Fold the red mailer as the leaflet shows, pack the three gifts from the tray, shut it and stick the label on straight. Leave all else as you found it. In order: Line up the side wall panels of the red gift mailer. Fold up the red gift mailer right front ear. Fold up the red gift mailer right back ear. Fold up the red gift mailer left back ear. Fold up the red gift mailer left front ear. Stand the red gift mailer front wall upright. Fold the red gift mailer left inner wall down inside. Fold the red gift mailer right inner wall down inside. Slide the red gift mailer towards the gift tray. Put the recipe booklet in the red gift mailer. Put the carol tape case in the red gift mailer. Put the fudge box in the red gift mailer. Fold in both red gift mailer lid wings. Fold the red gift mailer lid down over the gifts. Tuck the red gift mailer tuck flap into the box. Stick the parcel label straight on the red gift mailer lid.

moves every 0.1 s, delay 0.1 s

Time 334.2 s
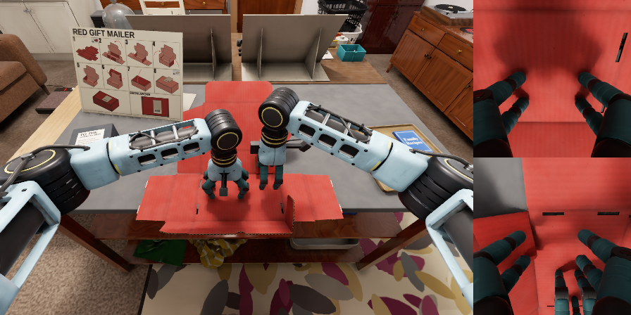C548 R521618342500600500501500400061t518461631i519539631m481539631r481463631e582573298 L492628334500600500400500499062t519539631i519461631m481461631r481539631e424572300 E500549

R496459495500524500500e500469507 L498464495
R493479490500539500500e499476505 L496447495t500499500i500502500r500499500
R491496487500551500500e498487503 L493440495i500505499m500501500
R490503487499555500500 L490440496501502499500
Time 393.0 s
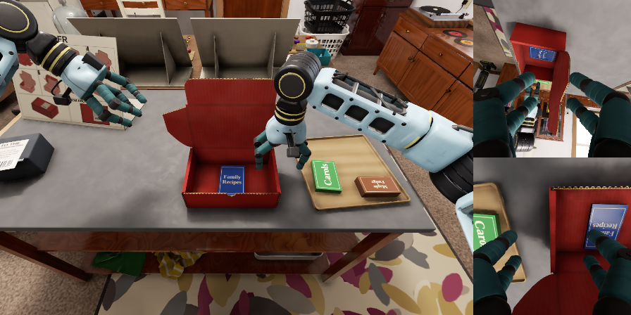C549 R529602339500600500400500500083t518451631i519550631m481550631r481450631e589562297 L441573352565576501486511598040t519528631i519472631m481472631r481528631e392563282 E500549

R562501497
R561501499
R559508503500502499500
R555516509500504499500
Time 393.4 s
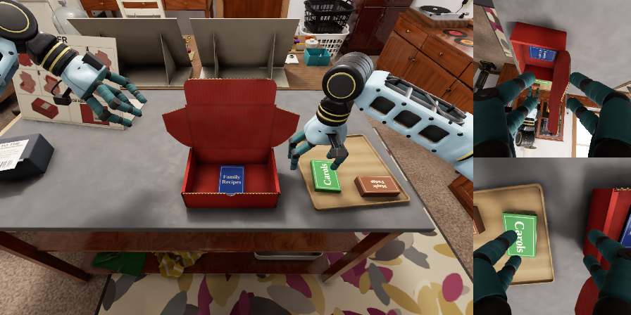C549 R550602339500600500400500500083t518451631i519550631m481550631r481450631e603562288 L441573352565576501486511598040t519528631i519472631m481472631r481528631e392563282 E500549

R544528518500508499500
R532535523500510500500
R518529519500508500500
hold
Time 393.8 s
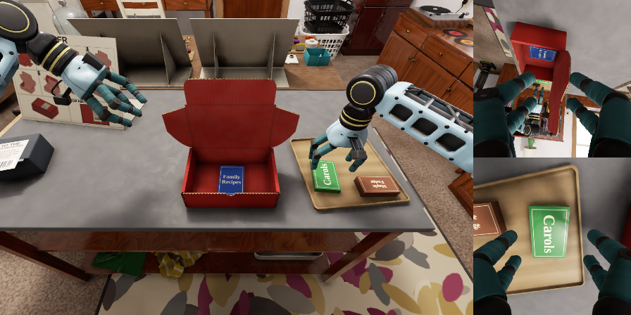C549 R564611345499600500400499509083t518451631i519550631m481550631r481450631e608564283 L441573352564576501486511598040t519528631i519472631m481472631r481528631e392563282 E500549

hold
hold
hold
hold
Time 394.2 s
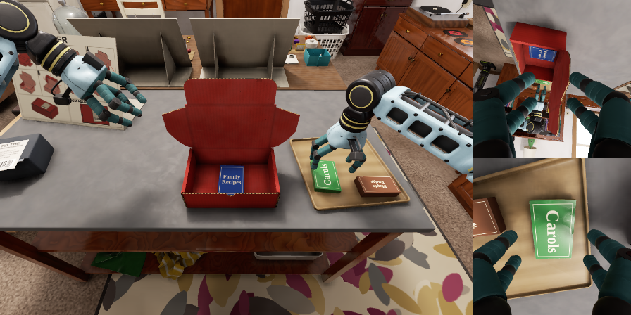C549 R566613347500600500401500511083t518451631i519550631m481550631r481450631e608565283 L441573352564576501486511598040t519528631i519472631m481472631r481528631e392563282 E500549

hold
R499501500
hold
hold
R499501499
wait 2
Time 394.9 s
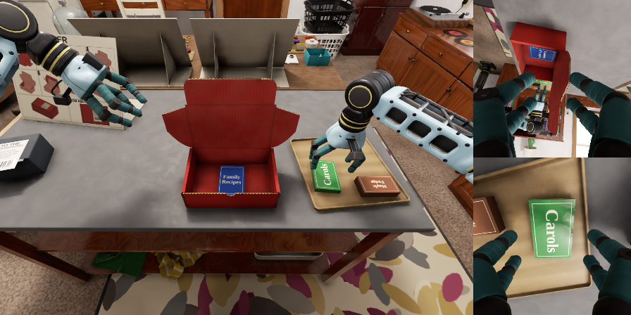C549 R565613347500600500401500511083t518451631i519550631m481550631r481450631e607565283 L441573352564576501486511598040t519528631i519472631m481472631r481528631e392563282 E500549

R500500499
R501508499e499498502
R502521499500499500500
R503529499500498500500
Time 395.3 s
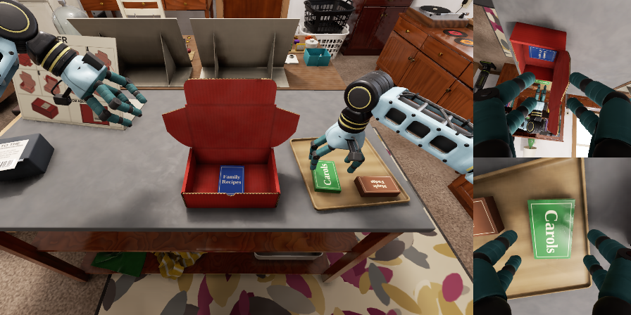C549 R565615347500600500401500511083t518451631i519550631m481550631r481450631e607565283 L441573352565576501486511598040t519528631i519472631m481472631r481528631e392563282 E500549

R502528499
R501523499
R500520499
R500516499
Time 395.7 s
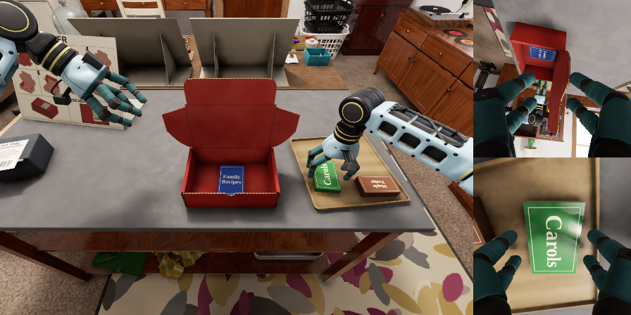C549 R566624347500600500400500509083t518451631i519550631m481550631r481450631e607568282 L441573352564576501486511598040t519528631i519472631m481472631r481528631e392563282 E500549

R500510499
hold
hold
hold
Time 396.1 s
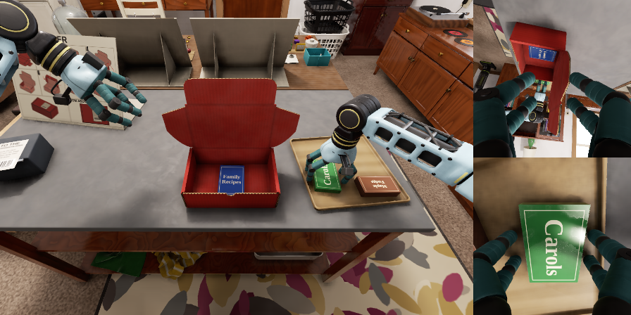C549 R566627347500600500400500509083t518451631i519550631m481550631r481450631e607569282 L441573352564576501486511598040t519528631i519472631m481472631r481528631e392563282 E500549

Rt500507500i500493500m500493500r500506500
Rt500513500i500487500m500487500r500512500
Ri500487500m500487500r500512500
Rt500506500i500494500m500495500r500505500
Rt500502500i500498500r500501500
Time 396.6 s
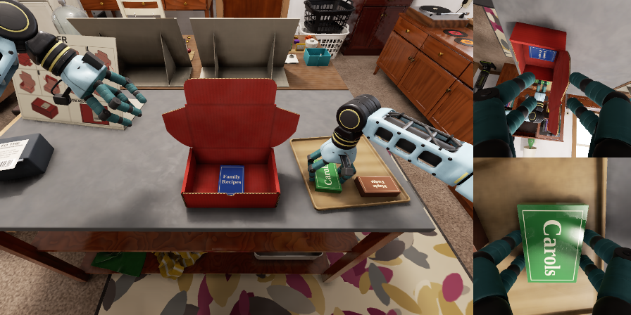C549 R566627347500600500400500509065t518460631i519542631m481541631r481459631e607569282 L441573352564576501486511598040t519528631i519472631m481472631r481528631e392563282 E500549

Rt500506500i500492500m500492500r500507500
Rt500509499i500486499m500486499r500512499
Rt500511499i500484499m500484499r500514499
Rm500485499
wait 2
R500486499
R500470499
R500453499
R497446499
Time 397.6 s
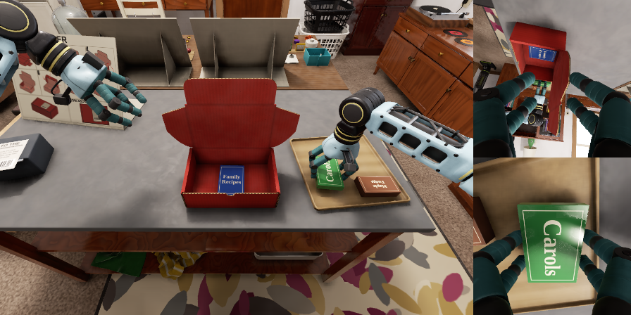C549 R566621347500600500400500509065t518460631i519541631m481541631r481460631e607568282 L441573352564576501486511598040t519528631i519472631m481472631r481528631e392563282 E500549

R483450498
R467459496500499500500e484484519
R451476495500498499500
R442488494500497500500
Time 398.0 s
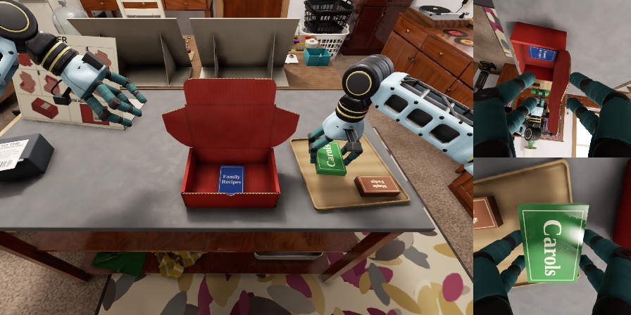C549 R559604347500600501400500508065t518460631i519541631m481541631r481460631e606563285 L441573352564576501486511598040t519528631i519472631m481472631r481528631e392563282 E500549

R437498494
R436500494500497500500
R436501494
R437500494500497500500
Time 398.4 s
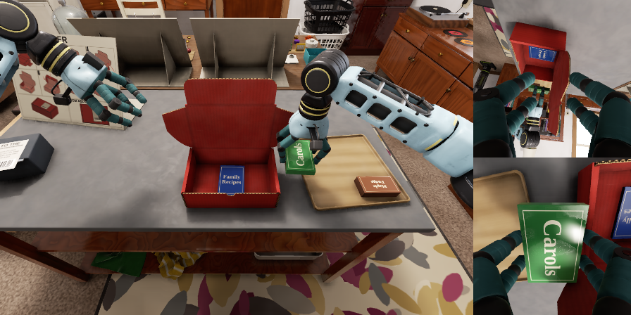C549 R537603345501600500400501505065t518460631i519541631m481541631r481460631e595563293 L441573352564576501486511598040t519528631i519472631m481472631r481528631e392563282 E500549

R437500494500497501500e456495520
R437501494500497501500
R437502494
R439505494501498501500
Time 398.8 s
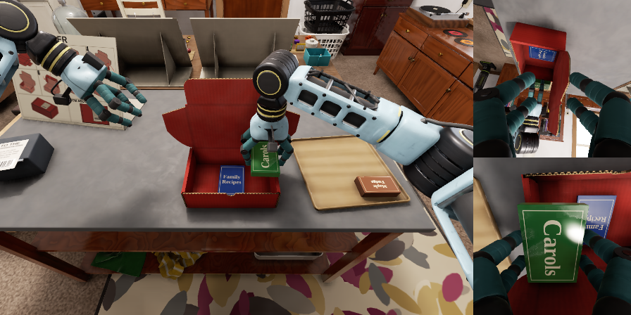C549 R515603343501600500400501502065t518460631i519541631m481541631r481460631e580562301 L441573352564576501486511598040t519528631i519472631m481472631r481528631e392563282 E500549

R448519496501498501500
R461535498
R478550501
R491553502
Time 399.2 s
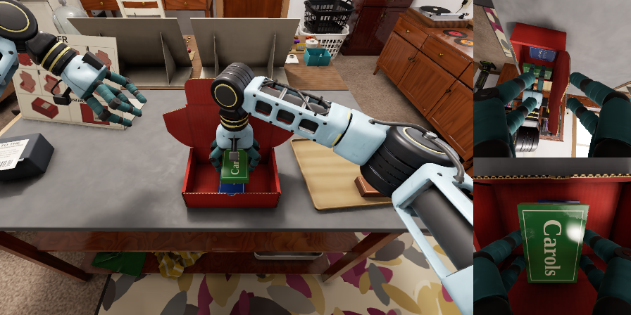C549 R498610342501600500400501500065t518460631i519541631m481541631r481460631e564564304 L441573352565576501486511598040t519528631i519472631m481472631r481528631e392563282 E500549

R499545502
R502531501
R502517500
R502507499
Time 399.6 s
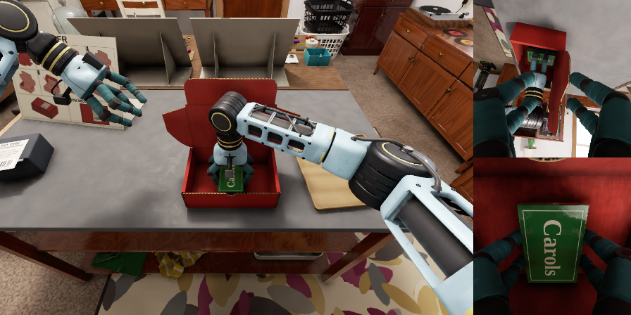C549 R496624343501600500400501500065t518460631i519541631m481541631r481460631e561570302 L441573352565576501486511598040t519528631i519472631m481472631r481528631e392563282 E500549

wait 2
Rt500505500i500492500m500493500r500507500
R501500499t500499500i500499500m500499500r500499500
R501499499t500498500i500502500m500502500r500498500
R501497499t500496500i500504500m500504500r500496500
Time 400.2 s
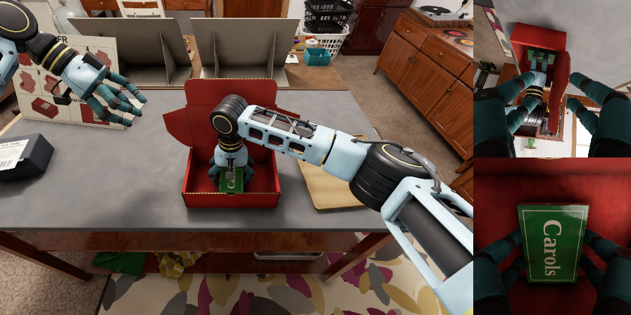C549 R496625343500600500400500500066t518460631i519542631m481541631r481459631e561571302 L441573352565576501486511598040t519528631i519472631m481472631r481528631e392563282 E500549

R501487499500499500500t500494500i500506500m500506500r500494500
R502474498r500495500
R505458497i500502500m500503500r500497500e504478505
R511449495m500501500e509474505
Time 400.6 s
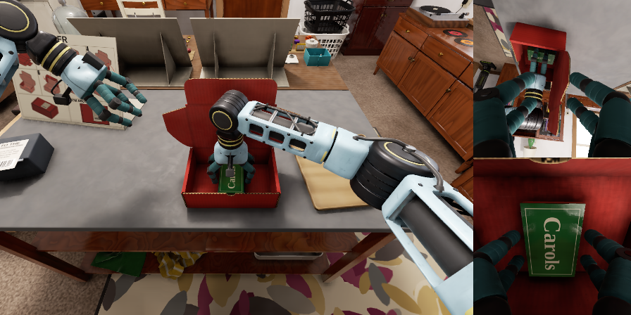C549 R496621343500600500400500499077t518454631i519547631m481546631r481454631e562570302 L441573352565576501486511598040t519528631i519472631m481472631r481528631e392563282 E500549

R528454493e525477502
R545466492
R559479492
R561486493
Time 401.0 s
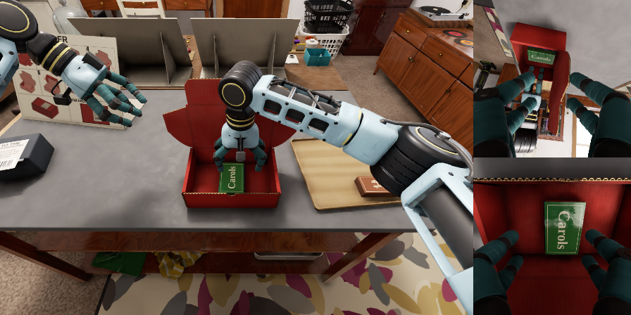C549 R504605341500600501400500499079t518453631i519548631m481547631r481453631e570563303 L441573352565576501486511598040t519528631i519472631m481472631r481528631e392563282 E500549

R544492494
R523497497
R507500498
hold
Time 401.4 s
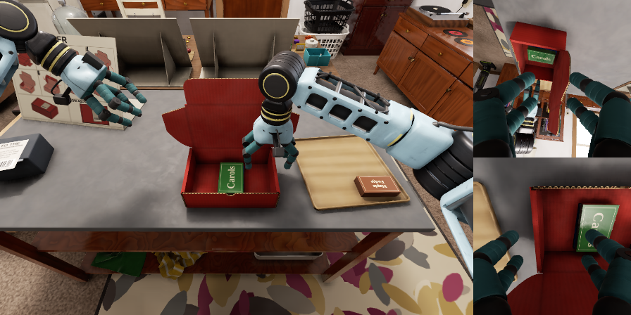C549 R519601339500600501400500499079t518453631i519548631m481547631r481453631e583562299 L441573352565576501486511598040t519528631i519472631m481472631r481528631e392563282 E500549

hold
hold
hold
hold
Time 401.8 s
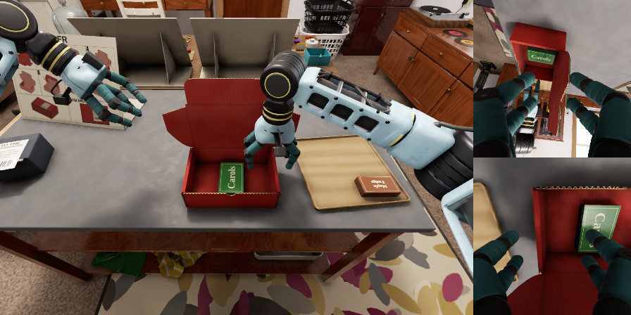C549 R520601339500600500400500499079t518453631i519548631m481547631r481453631e584562299 L441573352565576501486511598040t519528631i519472631m481472631r481528631e392563282 E500549

R502500499
hold
hold
hold
hold
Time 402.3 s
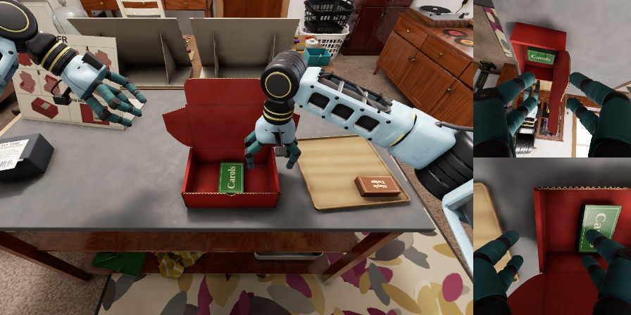C549 R520601339500600500400500499079t518453631i519548631m481547631r481453631e584562299 L441573352565576501486511598040t519528631i519472631m481472631r481528631e392563282 E500549

R524501498t500505500i500495500m500495500r500504500
R547501498
R566501497t500502500i500498500m500498500r500501500
R571501497500501500500t500507500i500489500m500490500r500510500
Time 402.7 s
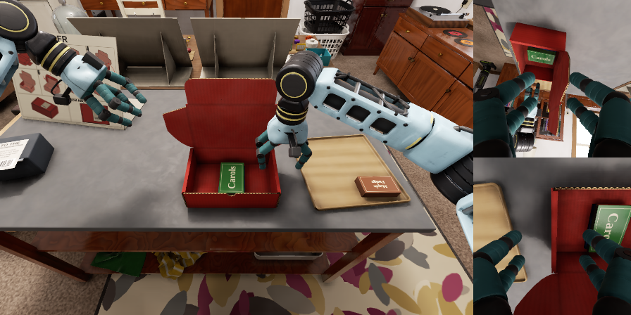C549 R530601339500600500400500499071t518457631i519544631m481544631r481455631e589563297 L441573352565576501486511598040t519528631i519472631m481472631r481528631e392563282 E500549

R571501497500503500500t500501500i500499500m500499500r500502500
R569503497499507499500e539494468
R566505497499516499500
R562507497499526499500
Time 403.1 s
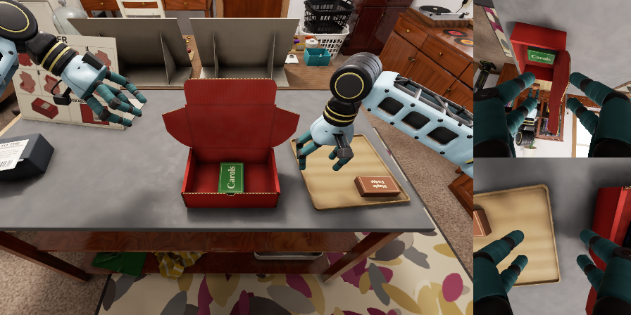C549 R553602339500600500400500504067t518458631i519541631m481541631r481459631e605563286 L441573352565576501486511598040t519528631i519472631m481472631r481528631e392564282 E500549

R554509498500535500500
R546510498500539499500
R540511498500542499500
R538511497500543499500
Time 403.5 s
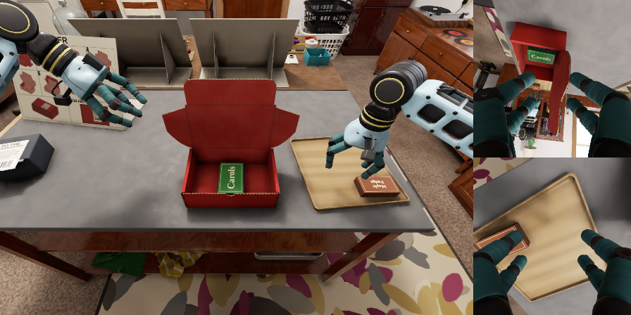C549 R572605338500600500410500544068t518458631i519542631m481542631r481458631e614562276 L441574352565576501486511598040t519528631i519472631m481472631r481528631e392564282 E500549

R537511497500543500500
R537511497500542500500
R537510497500542500500
R538510497500543499500
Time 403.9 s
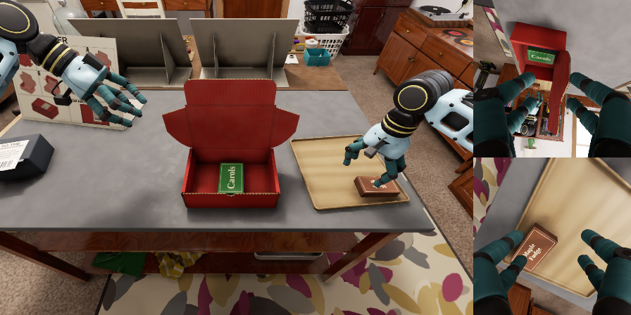C549 R585609338500600500444500583068t518458631i519543631m481542631r481458631e618562270 L441574352565576501486511598040t519528631i519472631m481472631r481528631e392564282 E500549

R538511497500543499500
R535511497500540499500
R524507498501528500500
R512504499
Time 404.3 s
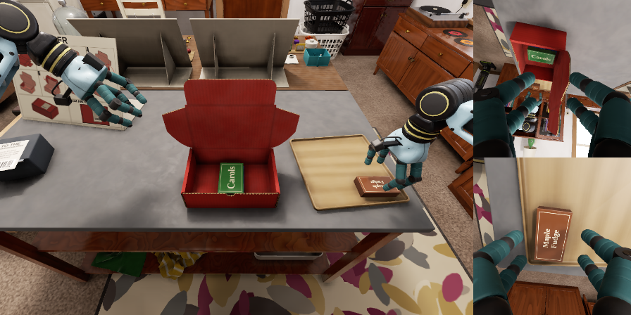C549 R598612337500600499491501600068t518458631i519543631m481542631r481458631e621562265 L441574352565576501486511598040t519528631i519472631m481472631r481528631e392564282 E500549

hold
hold
R500500499
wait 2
R499500499
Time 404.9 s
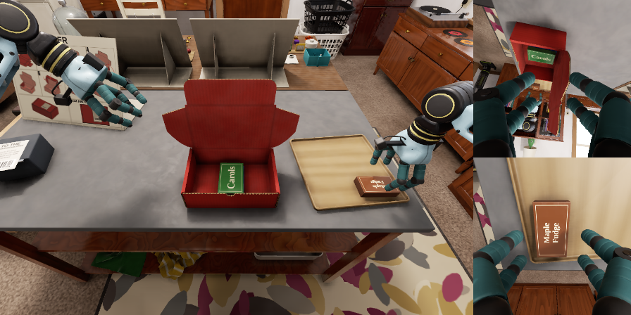C549 R599613337500600500498500600068t518458631i519543631m481542631r481458631e621562263 L441574352564576501486511598040t519528631i519472631m481472631r481528631e392564283 E500549

hold
hold
R499514499500501500500e499500503
R499527499e499502502
R499531499
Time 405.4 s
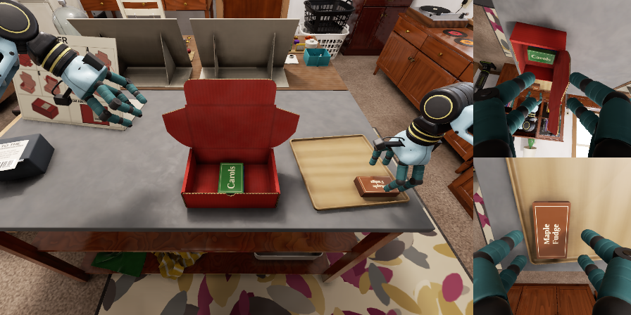C549 R599615337500600500498500600068t518458631i519543631m481542631r481458631e621562263 L441573352564576501486511598040t519528631i519472631m481472631r481528631e392563283 E500549

R500527499
R500522499
R500518499
R499513499
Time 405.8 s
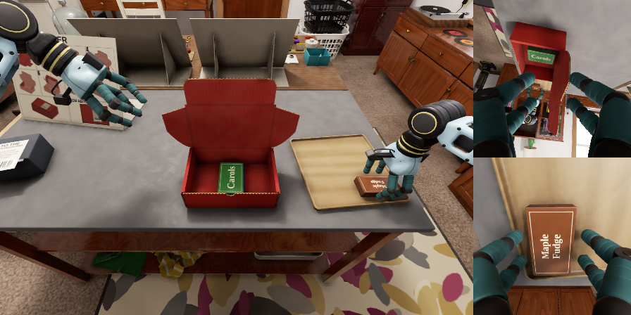C549 R599624337500600500498500600068t518458631i519543631m481542631r481458631e621563264 L441573352564576501486511598040t519528631i519472631m481472631r481528631e392563283 E500549

hold
hold
hold
Rt500507500i500494500m500494500r500506500
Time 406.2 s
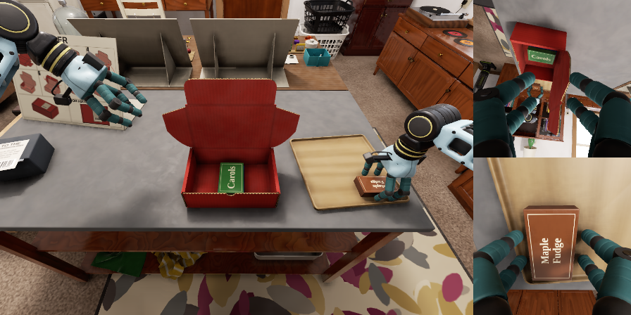C549 R599625337501600500498500600068t518458631i519543631m481542631r481458631e621564264 L441573352565576501486511598040t519528631i519472631m481472631r481528631e392563283 E500549

Rt500513500i500488500m500488500r500512500
Ri500488500m500488500r500513500
Rt500505500i500495500m500495500
Rt500502500r500501500
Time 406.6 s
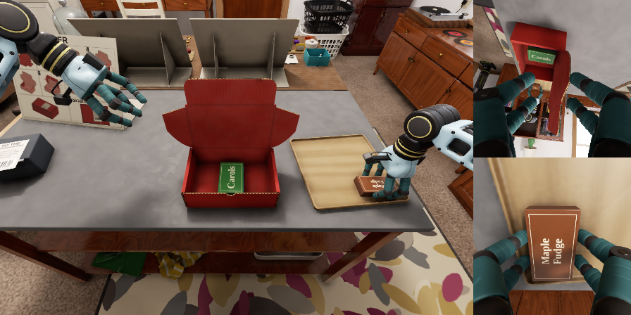C549 R599626337500600500498500600052t518466631i519535631m481535631r481465631e621564264 L441573352565576501486511598040t519528631i519472631m481472631r481528631e392563283 E500549

Rt500506499i500492499m500492499r500503500
Rt500509499i500486498m500487498r500508499
Rt500510499r500510499
hold
Ri500488498
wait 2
R500486499
R500469499
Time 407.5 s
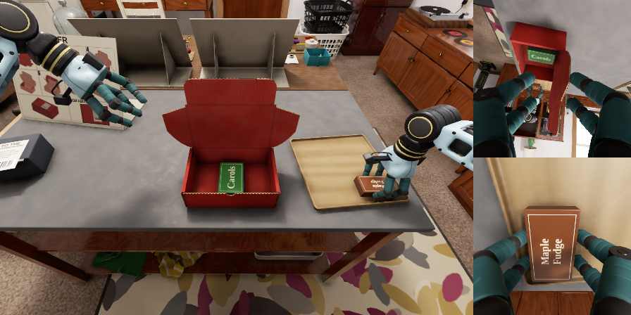C549 R599626337500600500498500600051t518467631i519534631m481533631r481466631e621564264 L441573352564576501486511598040t519528631i519472631m481472631r481528631e392563283 E500549

R500450500
R498441499500498500500
R491446499500490500500
R483458499499481500500
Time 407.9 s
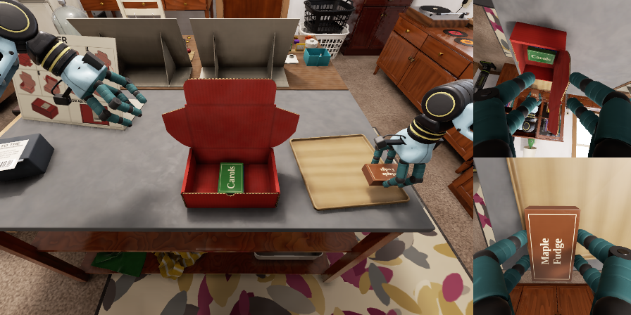C549 R599609337500600501497499600051t518467631i519534631m481533631r481466631e621561263 L441573352564576501486511598040t519528631i519472631m481472631r481528631e392563283 E500549

R476476500499473499500
R473488501500469499500
R471496501500468500500
R471499500500467500500
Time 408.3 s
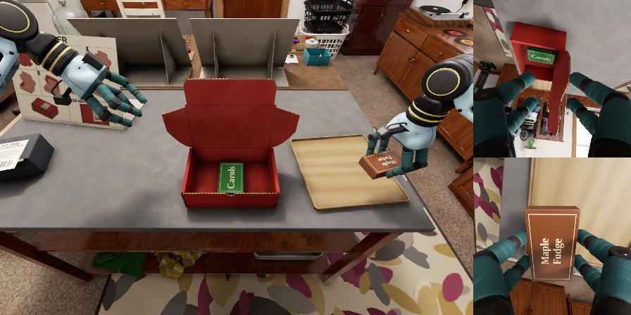C549 R591601337501600500466500594051t518467631i519534631m481533631r481466631e620559267 L441573352564576501486511598040t519528631i519472631m481472631r481528631e392563282 E500549

R471500500500468500500e493499513
R471500500500468500500
R472499500500468501500
R472499500499467501500
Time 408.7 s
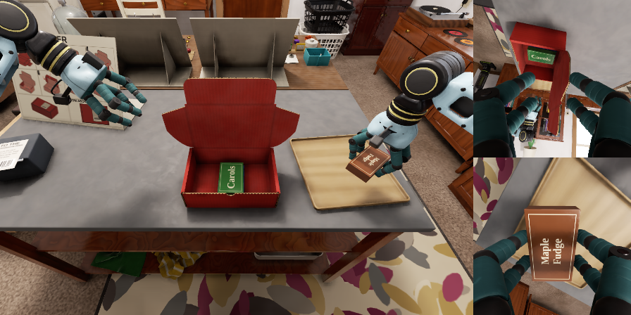C549 R581600338501600500433500574051t518467631i519534631m481533631r481466631e618559271 L441573352564576501486511598040t519528631i519472631m481472631r481528631e392563283 E500549

R472500500500467500500
R471500500500468500500
R471500500500468500500
R469499500500468500500
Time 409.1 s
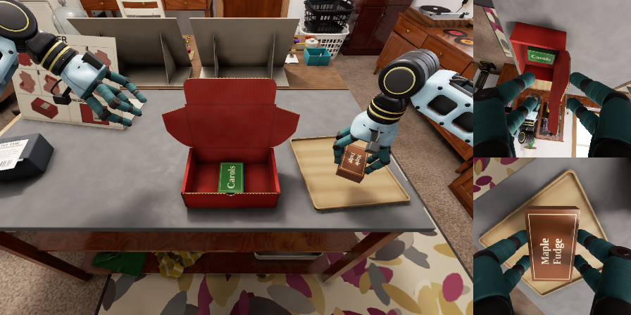C549 R571600338500600500409500542051t518467631i519534631m481533631r481466631e614560276 L441573352564576501486511598040t519528631i519472631m481472631r481528631e392563282 E500549

R461500500500470500500
R450500501500473501500
R441501501500480501500e469500531
R435501502501487501500e463500533
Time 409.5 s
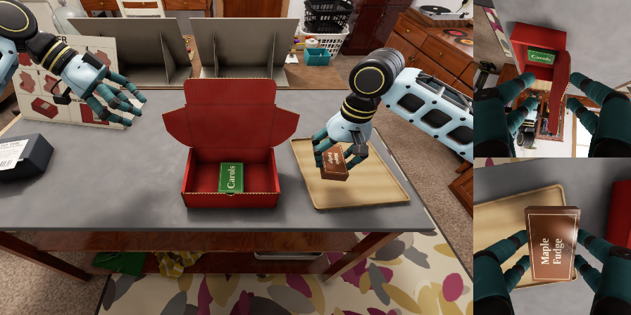C549 R556600339500600500400500508051t518467631i519534631m481533631r481466631e608561283 L441573352564577501486511598040t519528631i519472631m481472631r481528631e392563283 E500549

R433501502501494500500e458500533
R432501502e455500531
R432501501e451499529
R433501502e448497526
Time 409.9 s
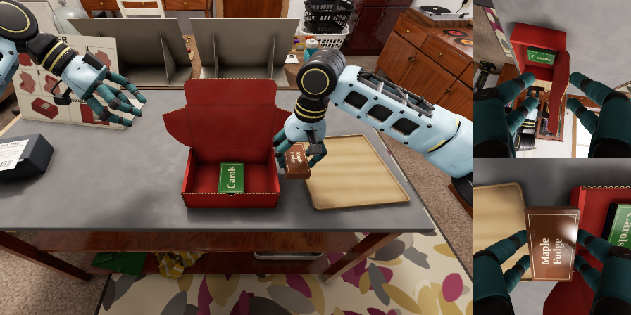C549 R533600340501600500400501499051t518467631i519534631m481533631r481466631e595562293 L441573352564576501486511598040t519528631i519472631m481472631r481528631e392563282 E500549

R433501502e445495523
R433503502
R435509502
R442518503
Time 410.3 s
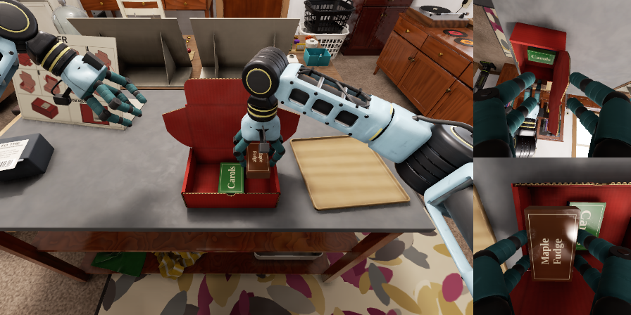C549 R510601341501600499400501499051t518467631i519534631m481533631r481466631e577561302 L441573352564576501486511598040t519528631i519472631m481472631r481528631e392563282 E500549

R460534504
R480547504
R495545503
R501533501
